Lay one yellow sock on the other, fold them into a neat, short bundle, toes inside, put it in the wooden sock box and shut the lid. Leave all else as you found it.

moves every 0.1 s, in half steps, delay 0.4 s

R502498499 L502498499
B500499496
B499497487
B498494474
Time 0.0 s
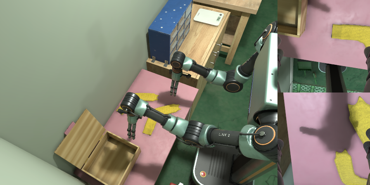C557 R534780438500600500465500407126t500425646i512574647m488574647e606741410 L473758363500600500536500593126t500575645i512426647m488426647e543722331

B497492461
L506496504 B496489449
B495487440
B494485433
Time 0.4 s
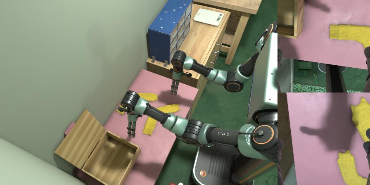C557 R536780440500600500462500407126t500425646i512574647m488574647e607741410 L474759367500600500538500593126t500575645i512426647m488426647e543722333

B493484427
B493484423
B493484422
B493484425
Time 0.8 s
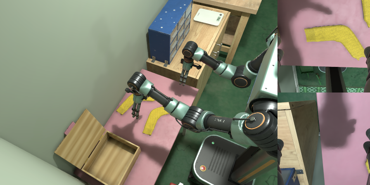C557 R553780455500600500450500413126t500425646i512574647m488574647e620741416 L481758391500600500550500587126t500575645i512426647m488426647e545722348

B494484429
B495486436
B495489446
B496491456
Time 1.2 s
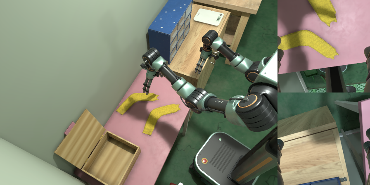C557 R588780476500600500430500428126t500425646i512574647m488574647e640741421 L502758432500600500570500572126t500575645i512426647m488426647e552722372

B497493468
B499496481
hold
hold
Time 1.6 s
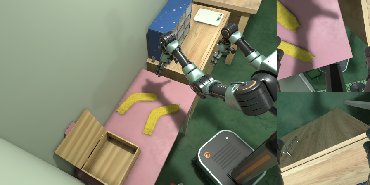C557 R616780485500600500419500442126t500425646i512574647m488574647e658741422 L524758457500600499582500558126t500575645i512426647m488426647e562722390

hold
hold
hold
hold
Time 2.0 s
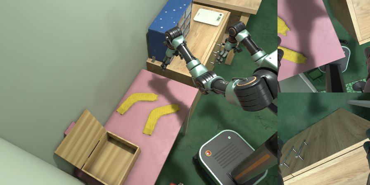C557 R623780487500600500416500446126t500425646i512574647m488574647e664741421 L530758463500600500584500554126t500575645i512426647m488426647e567722396

hold
hold
L486506485500508500500t500497500i500503500m500503500
L469514469500518500500t500489500i500511500m500511500
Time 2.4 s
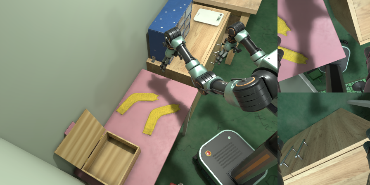C557 R623780487500600500416500446126t500425646i512574647m488574647e664741421 L529758463500600500584500554126t500575645i512426647m488426647e566722396

L453524454500528500500t500488500i500512500m500512500
L443528448500534500500t500489500i500511500m500511500
L439530445500536500500t500492500i500511500m500511500
L438530443500538500500t500494500i500511500m500511500
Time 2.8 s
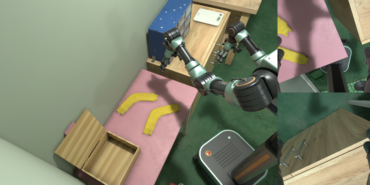C557 R623780487500600500416500446126t500425646i512574647m488574647e664741421 L527759461500600500586500551126t500573646i512428647m488428647e566722395

L438532442500538500500t500495500i500511500m500511500
L440530443500536500500t500495500i500511500m500511500
L442530446500536500500t500493500i500511500m500511500
L444526450503534501500t500492500i500511500m500511500
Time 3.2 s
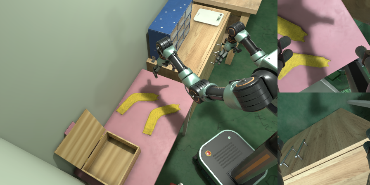C557 R623780487500600500416500446126t500425646i512574647m488574647e664741421 L515766451500600499596500528099t500559646i512443647m488443647e558726387

L457522459501526502500t500491500i500512500m500512500
L470514470500518500500t500491500i500512500m500512500
L486506485500510500500t500491500i500505500m500505500
Lt500492500i500505500m500505500
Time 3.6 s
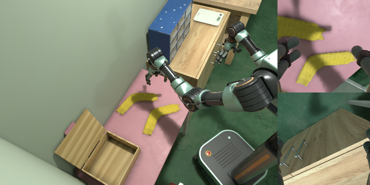C557 R623780487500600500416500446126t500425646i512574647m488574647e664741421 L503772441500600499600500504082t500554646i512455647m488455647e549728377

Lt500489500
Lt500498499i500504499m500504499
Lt500491498i500509498m500509498
Lt500498500i500501500m500501500
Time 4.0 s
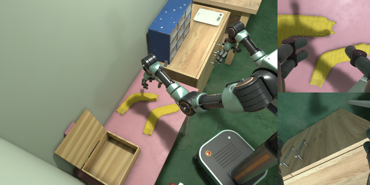C557 R622780487500600500416500446126t500425646i512574647m488574647e664741421 L496776434500600500599500489059t500543646i512467647m488467647e545728372

L504496498t500490498i500505499m500505499
Lt500499501i500496501m500496501
hold
hold
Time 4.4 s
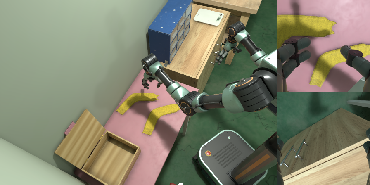C557 R623780487500600500416500446126t500425646i512574647m488574647e664741421 L496776434500600500599500489043t500534645i512473646m488473646e545728372

L504524498t500495500i500505500m500505500
L502554499i500505500m500505500
L502582499501498502500t500494500i500505500m500505500
L501594502t500495500i500505500m500505500
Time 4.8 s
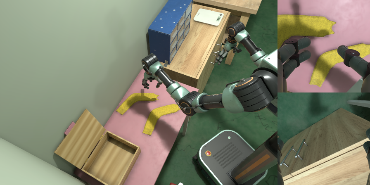C557 R623780487500600500416500446126t500425646i512574647m488574647e664741421 L496775434500600500599500489043t500531646i512471647m488471647e545728372

L503598501500498504500t500499500i500501500m500501500
L502590499t500493498i500506499m500506499
L504568498t500497500i500502500m500502500
L502544499t500494498i500505499m500505499
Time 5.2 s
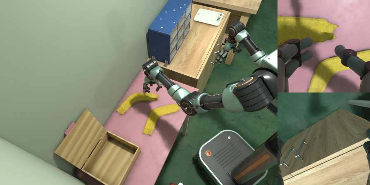C557 R623780487500600500416500446126t500425646i512574647m488574647e664741421 L496789434500600500600500490033t500526646i512475647m488475647e546729372

L500518500t500501500i500499500m500499500
Lt500501500i500500501m500500501
Li500499501m500499501
hold
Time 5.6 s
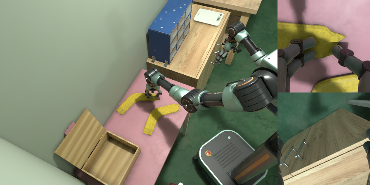C557 R623780487500600500416500446126t500425646i512574647m488574647e664741421 L496806435498600500600502491024t500521645i512480646m488479646e547728375

Lt500497500i500503499m500503499
L499502498t500493498i500506498m500506498
L497504499t500490497i500508497m500508497
L497502499i500507498m500507498
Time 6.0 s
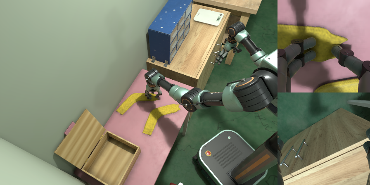C557 R623780487500600500416500446126t500425646i512574647m488574647e664741421 L496808435498600500600502491024t500521645i512480647m488480647e547727376

L496500497t500494498i500505499m500505499
L496498497i500504500m500504500
L497498499t500497500
L496498500i500503500m500503500
L495498498t500497500
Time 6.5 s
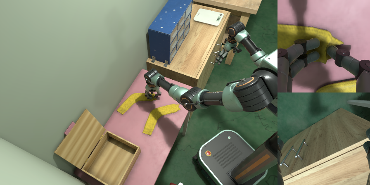C557 R623780487500600500416500446126t500425646i512574647m488574647e664741421 L495809435498600500600502491008t500512642i512487644m488487644e547726377

Lt500497500i500502500m500502500
L497498499t500497500i500502500m500502500
L497498499i500502500m500502500
Lt500497499i500503500m500503500
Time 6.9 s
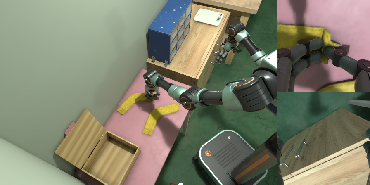C557 R623780487500600500416500446126t500425646i512574647m488574647e664741421 L494809435498600500600502491000t500509642i512491644m488491644e546725378

Lt500496499
hold
L502496499i500503499m500503499
L499482498t500495498i500504499m500504499
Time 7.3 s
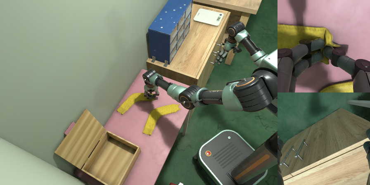C557 R623780487500600500416500446126t500425646i512574647m488574647e664741421 L493809435498600500600502491000t500507642i512493644m488493644e545724379

L493462499501500497500
L484444499
L478432500t500495498
L473432500499500498500
L471440501i500504499
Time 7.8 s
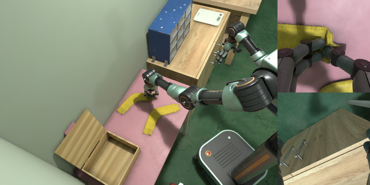C557 R623780487500600500416500446126t500425646i512574647m488574647e664741421 L493806435498600500600502491000t500507643i512494645m488494645e545724378

L483464502
Lt500494498
Lm500505498
Li500505498
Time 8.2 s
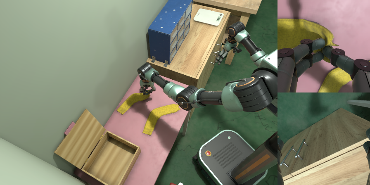C557 R623780487500600500416500446126t500425646i512574647m488574647e664741421 L488795435499600500600501491000t500507643i512494645m488494645e542723377

hold
L501494497t500494497
L487480497501500502500
L469464495502500504500
L449450492504500503500
L437440486504500503500
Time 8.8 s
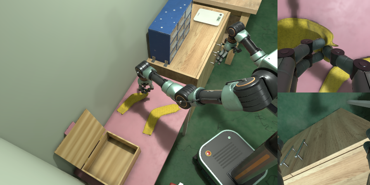C557 R623780487500600500416500446126t500425646i512574647m488574647e664741421 L486790436500600500600500491000t500506644i512494645m488494645e540721378

L424426482504504504500
L417416476504510507500
L412406470503518505500
L415402464502524504500
